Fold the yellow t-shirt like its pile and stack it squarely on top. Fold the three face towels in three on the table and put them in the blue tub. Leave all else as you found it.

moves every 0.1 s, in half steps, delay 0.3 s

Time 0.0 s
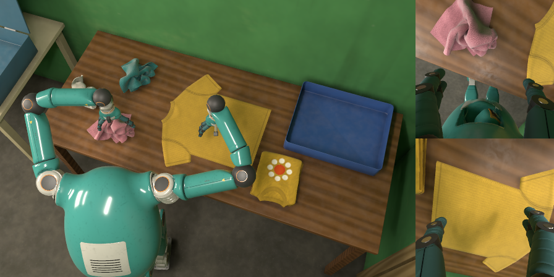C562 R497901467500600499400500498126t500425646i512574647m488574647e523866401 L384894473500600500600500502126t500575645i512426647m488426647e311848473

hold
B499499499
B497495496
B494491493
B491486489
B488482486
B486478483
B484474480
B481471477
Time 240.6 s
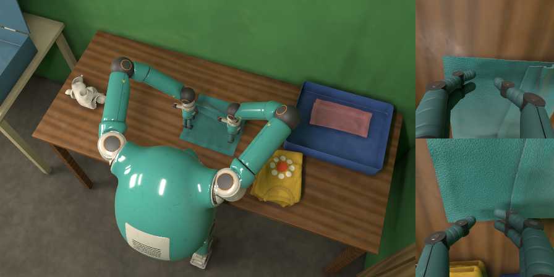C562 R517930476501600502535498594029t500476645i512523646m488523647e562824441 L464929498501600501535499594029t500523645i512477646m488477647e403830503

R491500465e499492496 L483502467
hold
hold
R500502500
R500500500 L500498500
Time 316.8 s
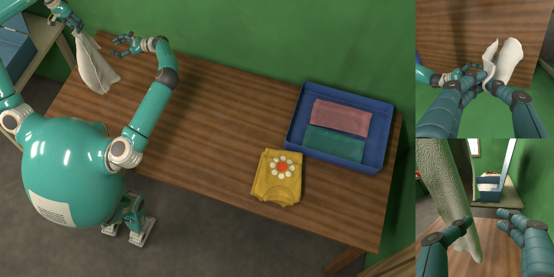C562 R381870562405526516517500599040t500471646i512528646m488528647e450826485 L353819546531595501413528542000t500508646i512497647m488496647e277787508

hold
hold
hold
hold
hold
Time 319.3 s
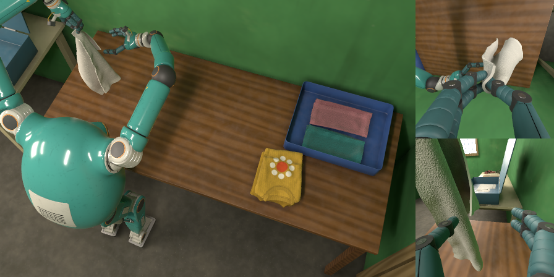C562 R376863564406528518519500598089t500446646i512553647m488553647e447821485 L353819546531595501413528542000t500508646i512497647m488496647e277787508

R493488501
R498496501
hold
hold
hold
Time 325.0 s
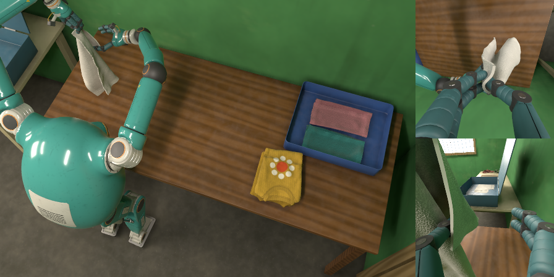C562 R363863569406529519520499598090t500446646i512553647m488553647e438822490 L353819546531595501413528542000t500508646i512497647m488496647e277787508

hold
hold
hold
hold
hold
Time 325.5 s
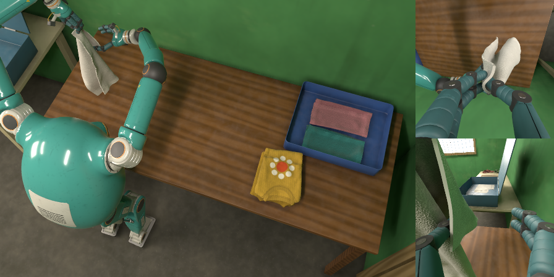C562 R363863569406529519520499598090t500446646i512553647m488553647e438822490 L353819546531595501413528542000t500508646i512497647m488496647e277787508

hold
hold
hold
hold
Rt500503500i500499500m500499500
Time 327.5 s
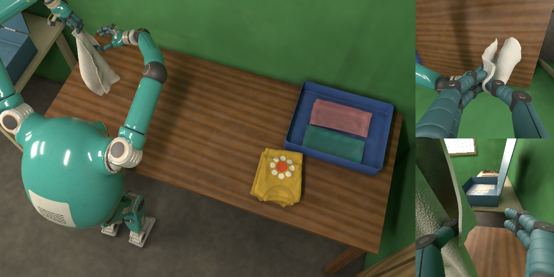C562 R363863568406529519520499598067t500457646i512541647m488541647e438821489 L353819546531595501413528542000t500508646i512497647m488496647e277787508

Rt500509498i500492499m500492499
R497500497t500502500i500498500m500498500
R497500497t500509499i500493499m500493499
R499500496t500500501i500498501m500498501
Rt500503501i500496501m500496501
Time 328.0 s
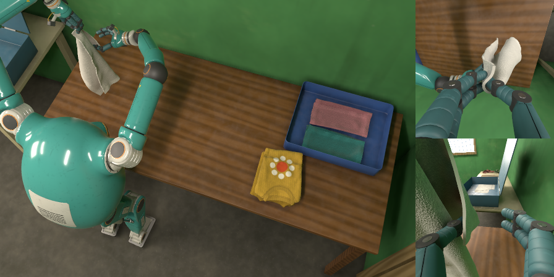C562 R362863567406529519520499598053t500465645i512535646m488535646e439821489 L353819546531595501413528542000t500508646i512497647m488496647e277787508

R497500497t500504500i500497500m500497500
R497500497t500511497i500492498m500491498
Rt500501500i500498500m500498500
R500500497t500506499i500494499m500494499
R499500496t500499502i500499501m500499501
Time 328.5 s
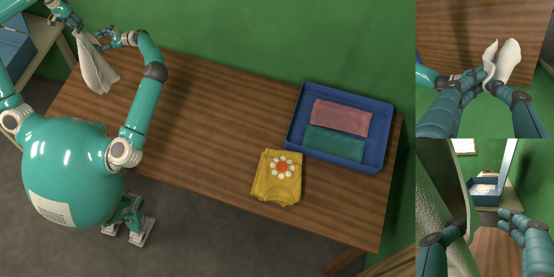C562 R362863566406529519520499598041t500471645i512529647m488529647e439820488 L353819546531595501413528542000t500508646i512497647m488496647e277787508

R499500496t500502501i500496501m500496501
R499500493t500501501i500497501m500497501
R499500493t500504500i500496500m500495500
R499500496t500502500i500498500m500498500
R499500496t500508498i500494498m500494498
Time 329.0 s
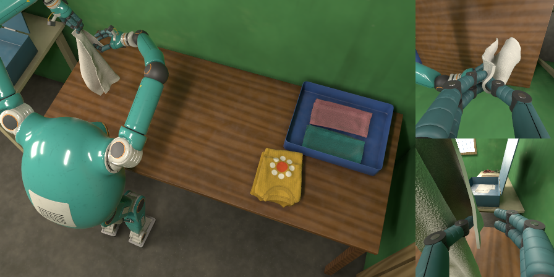C562 R361863565406529519520499598030t500477645i512524646m488524646e440820488 L353819546531595501413528542000t500508646i512497647m488496647e277787508

R499500493t500504500i500495500m500495500
R499500493t500505499i500496499m500495499
R498500494t500500501i500499501m500499501
R498500494t500503501i500496501m500496501
R498500494i500497501
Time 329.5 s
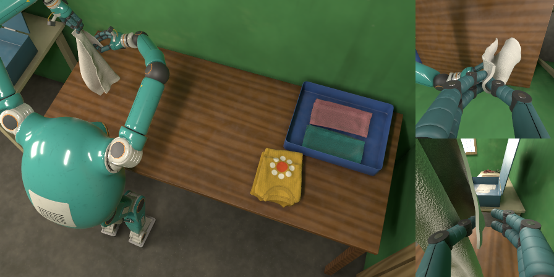C562 R361863563406529519520499598016t500484645i512517646m488516646e441819487 L353819546531595501413528542000t500508646i512497647m488496647e277787508

R499500493t500504500i500495500m500495500
R499500493t500505500i500494500m500494500
R499500493t500505500m500494500
Rt500505500i500495500m500494500
Rt500505500i500494499m500494499
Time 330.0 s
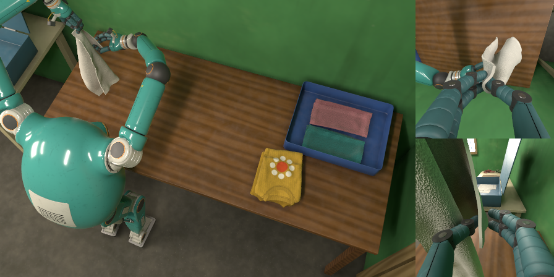C562 R361863562406529519520499598009t500487645i512513647m488512647e442818487 L353819546531595501413528542000t500508646i512497647m488496647e277787508

Rt500505500i500494500m500494500
Rt500506499i500494499m500493499
Rt500501499i500493499
Rt500510496i500492497m500491496
Rt500519490i500485493m500485492
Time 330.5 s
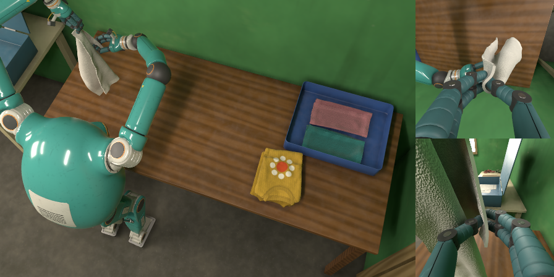C562 R360863561406529519520499598000t500491646i512507647m488507648e443818486 L353819546531595501413528542000t500508646i512497647m488496647e277787508

Rt500528484i500480488m500479488
Rm500479488
Ri500480489
hold
hold
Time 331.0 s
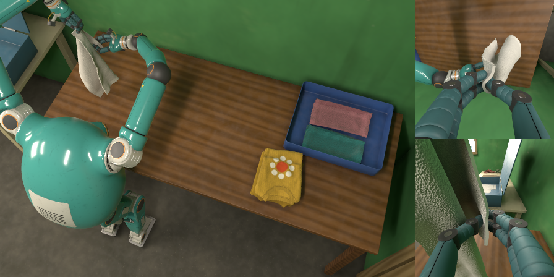C562 R360863561406529519520499598000t500493646i512505647m488504647e443818486 L353819546531595501413528542000t500508646i512497647m488496647e277787508

hold
hold
hold
hold
hold
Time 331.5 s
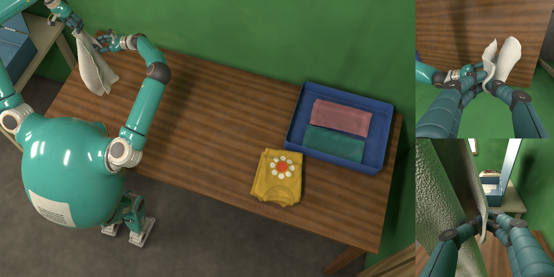C562 R360863561406529519520499598000t500493646i512505647m488504647e443818486 L353819546531595501413528542000t500508646i512497647m488496647e277787508

hold
hold
hold
hold
hold
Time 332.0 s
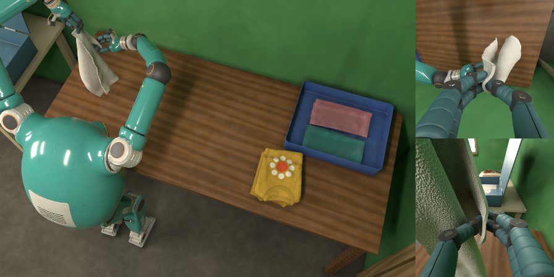C562 R360863561406529519520499598000t500493646i512505647m488504647e443818486 L353819546531595501413528542000t500508646i512497647m488496647e277787508

hold
hold
hold
hold
hold
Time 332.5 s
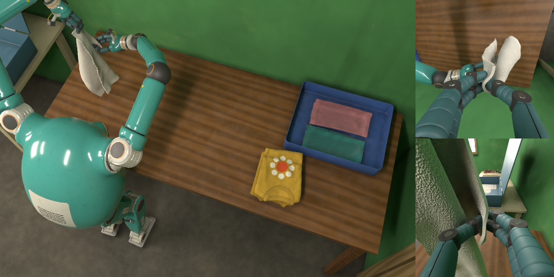C562 R360863561406529519520499598000t500493646i512505647m488504647e443818486 L353819546531595501413528542000t500508646i512497647m488496647e277787508

hold
hold
hold
hold
hold
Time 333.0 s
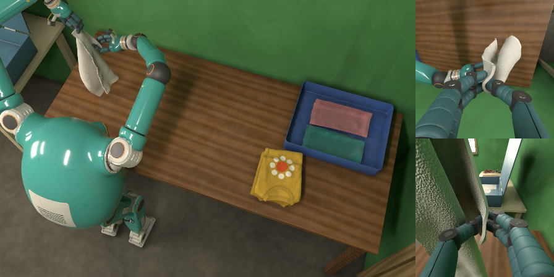C562 R360863561406529519520499598000t500493646i512505647m488504647e443818486 L353819546531595501413528542000t500508646i512497647m488496647e277787508

hold
R515494490498514501500 L500500497501510502500
R529490478498528501500 L500500497504518505500
R537488469500534500500 L502498496507522505500
R535490470500534500500 L500498494507522505500
R534490471500534500500 L497500497505522503500
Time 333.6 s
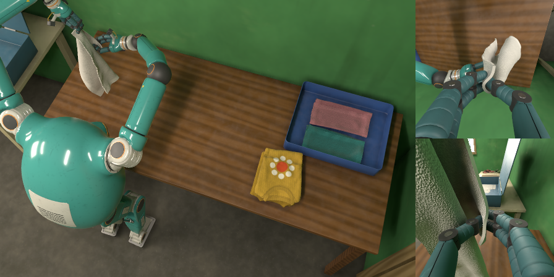C562 R362863560408528526527500596000t500493646i512505647m488504647e449815482 L353819546530595500415527546000t500508646i512497647m488496647e278787509

R532492473500534500500 L499502498504522505500
R532492473500534500500 L500500497505524506500
R534492471500532500500 L500498494507524505500
R534492471500532500500 L499498496507522505500
R533490474500534500500 L497500497507522505500
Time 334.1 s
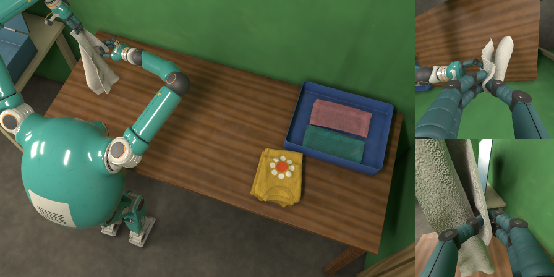C562 R371860554419528551553500585000t500493646i512505647m488504647e464816471 L353819545527596499424521562000t500508646i512497647m488496647e279788509

R535488476501536502500 L499500496507522505500
R535484476500534500500 L499500496505524506500
R532480473491520492500 L499502493505524506500
R529474470479506484500 L502502490505526506500
R529468470473498481500 L500502487505528509500
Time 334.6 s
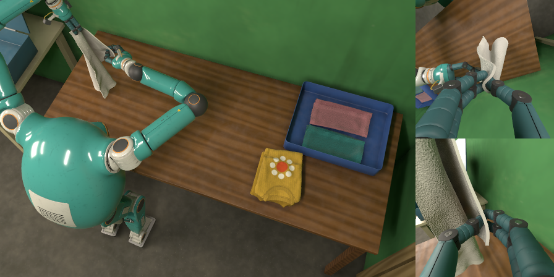C562 R380857547438528574577500564000t500494646i512505647m488504647e478838463 L353818544522598501438514578000t500508646i512497647m488496647e280788510

R529468470473498481500 L501504486505528509500
R531468468473498481500 L502504487505526509500
R530470467472496479500 L502504487505528509500
R528470468470496481500 L502502487505528509500
R525470468470496481500 L501502489505528509500
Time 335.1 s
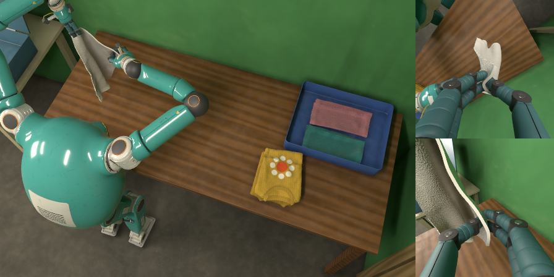C562 R389851539450548572582499558000t500494646i512505647m488504647e479821454 L353819542515599501459506591000t500508646i512497647m488496647e282788511

R527470467472498479500 L500504487505526509500
R525472468472496479500 L501504486505526506500e503492495
R517474470478490480500 L503502485504524507500
R509476471482482479500 L501502483501520510500
R508482472483480477500 L501504483499516508500
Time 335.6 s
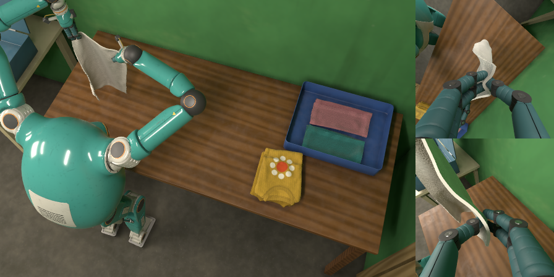C562 R397843530459573555580499560000t500494645i512505647m488504647e476810449 L353820538507600503483499599000t500508646i512497647m488496647e284787511

R506480474485478479500 L500502484499516508500
R504478473485478479500 L500502482501516510500
R506478474485480479500 L500504482501516510500
R506480474485480479500 L500504482499516508500
R506482474485478479500 L501504483499516508500
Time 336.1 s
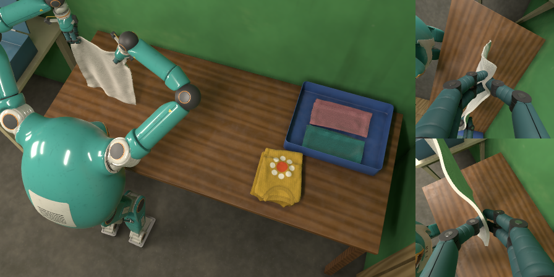C562 R400837522468588535569496572000t500494645i512505647m488504647e472804452 L353821534501600503502497600000t500508646i512497647m488496647e286786510

R505482475485478479500 L501504483499516508500
R505480475485480479500 L500502482501516510500
R506480474486480478500e469474510 L500502482499516511500
R505480472486480478500 L500504482498516510500
R505480472485480479500 L500504482499516508500
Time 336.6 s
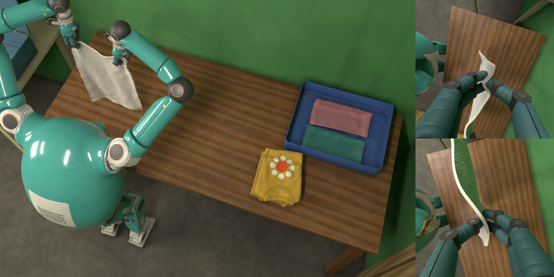C562 R402832514481597517553496585000t500494645i512505647m488504647e465800457 L353822529493600504517497599000t500508646i512497647m488496647e289785510

R505482475486480480500e472480508 L500502484501516507500
R503490485491488487500e480482501 L501502492500510506500
R503498495496496495500e493492498
hold
L498500501
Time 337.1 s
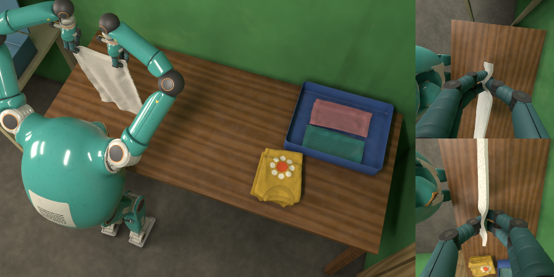C562 R404827507498600502535499594000t500494645i512505647m488504647e458794459 L353823525485599506532499595000t500508646i512497647m488496647e292784510

hold
R500500500 B500499500
B500497500
B500494500
B500491500
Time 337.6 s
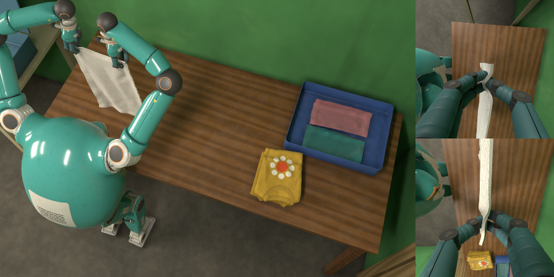C562 R404826506500600500533500594000t500494645i512505647m488504647e457793459 L353823524484599506533500594000t500508646i512497647m488496647e292784510

B501488500
B501485500
B501482500
B500480500
B501477500
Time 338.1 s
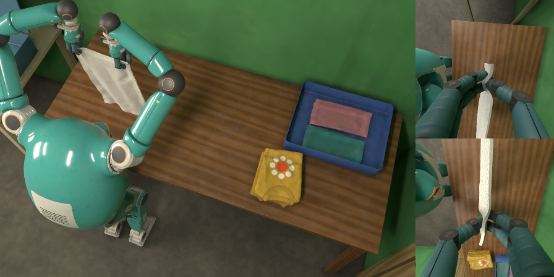C562 R407826505500600500533500594000t500494645i512505647m488504647e460793458 L356823523484599506533500594000t500508646i512497647m488496647e296784509

B501475500
B501473500
B501470500
B501468500
B501467499
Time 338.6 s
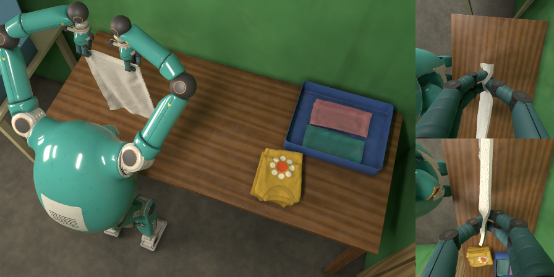C562 R418826501500600500533500594000t500494645i512505647m488504647e471793455 L367823519484599506533500594000t500508646i512497647m488496647e307784505

B501465499
B501464500
B502463500
B502461500
B502460500
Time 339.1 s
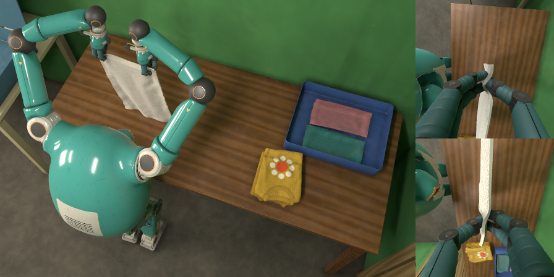C562 R435826496500600500533500594000t500494645i512505647m488504647e487793449 L384823514484599506534500594000t500508646i512497647m488496647e323784500

B501460500
B501460500
B501460500
B502461500
B502461499
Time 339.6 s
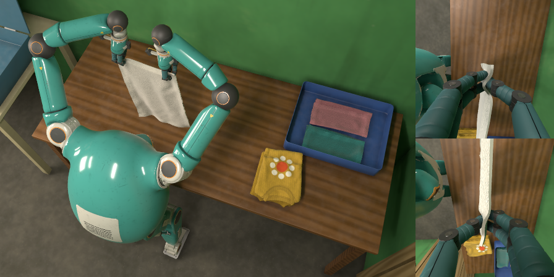C562 R455826490500600500533500594000t500494645i512505647m488504647e507793443 L404823508484599506534500594000t500508646i512497647m488496647e343784494

B501461499
B501462500
B501463500
R500500500 B501464500
B501466500
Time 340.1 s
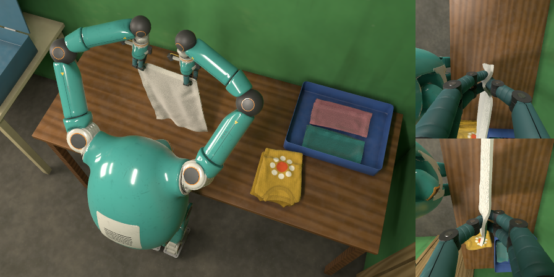C562 R475826483500600500533500594000t500494645i512505647m488504647e528793436 L425823502484599505534500594000t500508646i512497647m488496647e364784487

B502468500
B502469500
B501471500
B501474500
B501476500
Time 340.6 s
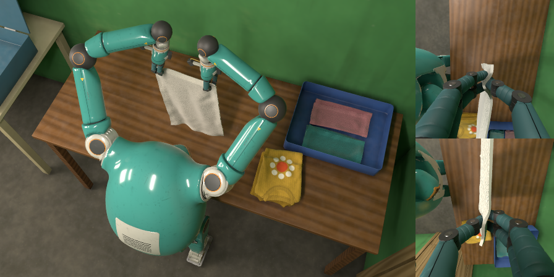C562 R493826477500600500533500594000t500494645i512505647m488504647e546793431 L443823495484599506534500594000t500508646i512497647m488496647e382784481

B501478500
B500481500
B500484500
B500487500
B501490500
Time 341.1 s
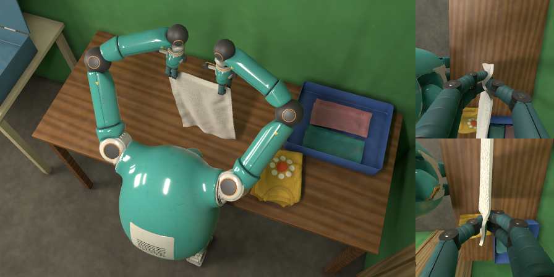C562 R507826473500600500533500594000t500494645i512505647m488504647e559793426 L456823491484599506534500594000t500508646i512497647m488496647e395784477

B501493500
B500495500
hold
hold
hold
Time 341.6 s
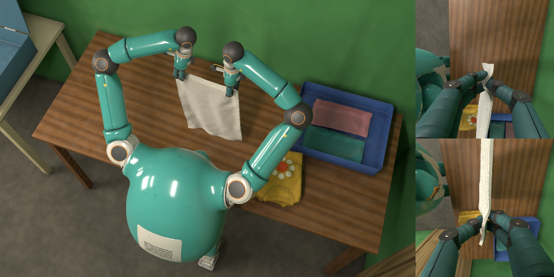C562 R513826471500600500533500594000t500494645i512505647m488504647e565793424 L462823489484599506534500594000t500508646i512497647m488496647e401784475

hold
hold
hold
hold
hold
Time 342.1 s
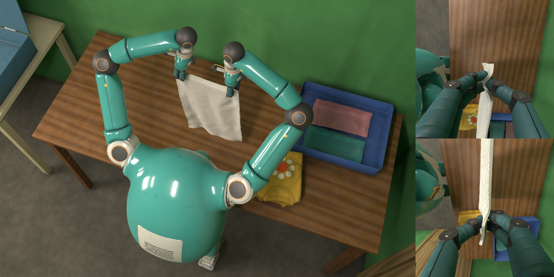C562 R513826471500600500533500594000t500494645i512505647m488504647e566793424 L462823489484599506534500594000t500508646i512497647m488496647e402784475

hold
R500500500500500500500 L500500500500500500500
hold
hold
hold
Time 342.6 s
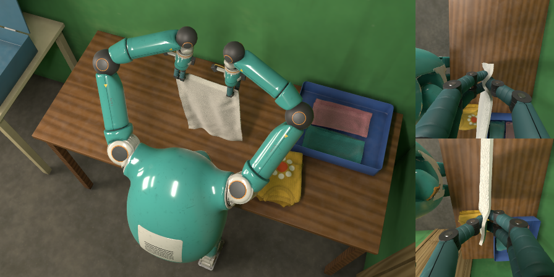C562 R513826471500600500533500594000t500494645i512505647m488504647e566793424 L463823489484599506534500594000t500508646i512497647m488496647e402784475

hold
hold
hold
hold
hold
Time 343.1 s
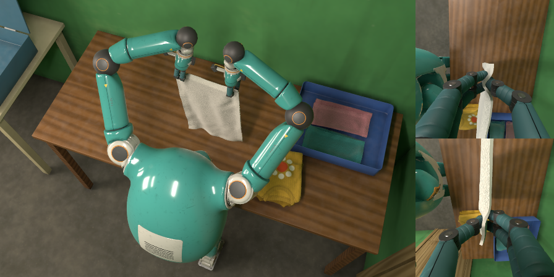C562 R513826471500600500533500594000t500494645i512505647m488504647e566793424 L463823489484599506534500594000t500508646i512497647m488496647e402784475

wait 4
R492514472 L489508472
R483526446 L480516446
R477530433 L474520433
R477530433e513494476 L474520433
R478532434 L476520434
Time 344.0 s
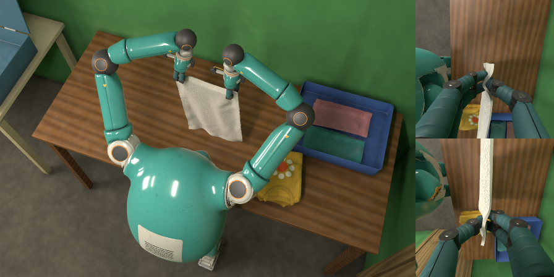C562 R512828467500600500534500594000t500494645i512505647m488504647e567793423 L461824485484599505534500594000t500508646i512497647m488496647e401784475

R479534439499500498500 L477522439
R488536461 L485530460
R496540483 L493538485e492502499
R500542497 L497542500
R502542506 L501540507
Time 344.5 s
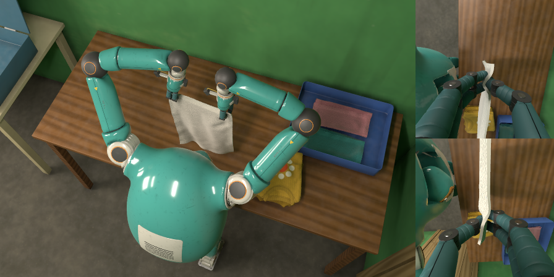C562 R506837451500600501534499594000t500494645i512505647m488504647e571792418 L456830469484599506534500594000t500508646i512497647m488496647e393783471

R512536529 L510534531
R520528551e503516516 L520528557
R524524566 L524526571
R524524569 L525528576
R526534567 L524536574
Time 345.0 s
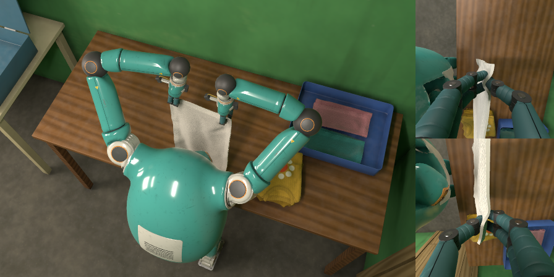C562 R507846454500600500534500594000t500494645i512505647m488504647e573796420 L457839472484599506534500594000t500508646i512497647m488496647e392785473

R524544566 L525546573
R524550566e499528527 L525552573e529524525
R524552569e499526527 L525554573
R524556569503500500500e498532528 L524558571504500499500e519516516
R524560569504500499500e498532528 L524564571e529532528
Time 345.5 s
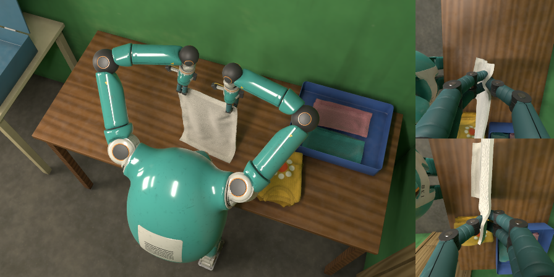C562 R513855471500600500534500594000t500494645i512505647m488504647e573802427 L463849491484599505533501594000t500508646i512497647m488496647e399791481

R524562569506498498500 L524566571506500498500
R524566569506498498500 L524570571504500499500
R522560563506500498500 L523560567507500499500
R521558556506500498500 L521560558509500498500
R520556551507500496500 L518560553507500496500
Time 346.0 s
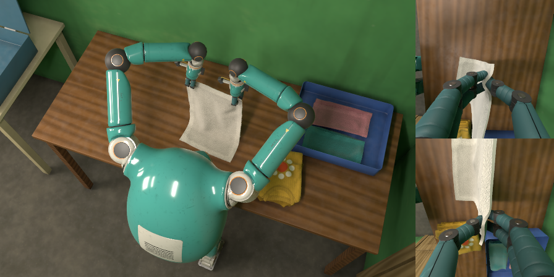C562 R520871489501600502533498594000t500494645i512505647m488504647e571811434 L470865510485599507533498594000t500508646i512497647m488496647e407800488

R518558553509500498500 L518558553507500496500
R518558553507500499500 L520558554507500496500
R520556551506498498500 L520560554507500496500
R517554548507498496500 L517558551509500498500
R516554547510500497500e487522516 L515556548509500498500
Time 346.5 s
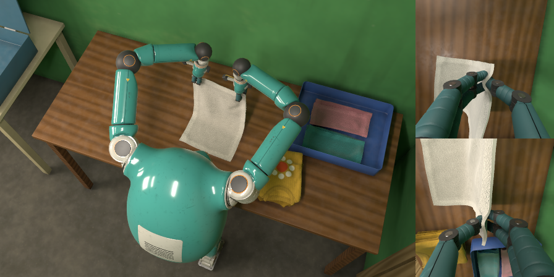C562 R525886504503600507534492594000t500494645i512505647m488504647e570820441 L475880525486598513533492594000t500508646i512497647m488496647e414809494

R516554544509500498500e486526517 L516554547507500496500
R518552545507500496500 L516554547507500496500
R516554547507500496500 L516556547509500498500
R516554547510500497500 L516556547509500498500
R516556544510500497500 L516558547510500497500
